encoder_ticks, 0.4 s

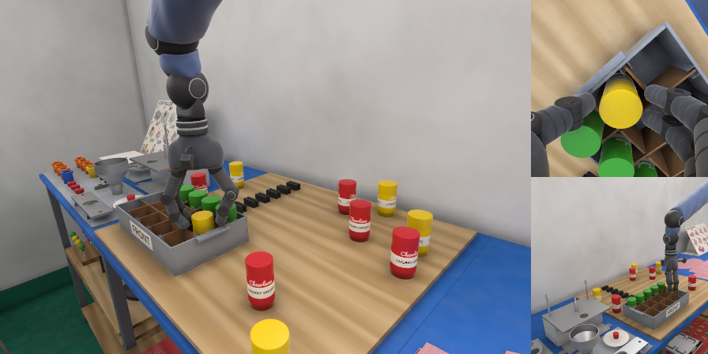R joints 116 22 -117 126 -63 10 46, 573 -32 99, -1 0 -100, -82 57 1, 53, tips 0 -38 176, 15 37 178, -15 37 178. Torso joints 623. Base. Camera 373 -635 388, 49 81 -32, 85 -53 -5
3362,2303,718,3487,1330,2158,2568,53,0,-38,176,15,37,178,-15,37,178,623,0,0,2048

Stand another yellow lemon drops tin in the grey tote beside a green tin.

3388,2298,744,3473,1314,2202,2567,53,0,-38,176,15,37,178,-15,38,178,623,0,0,2048
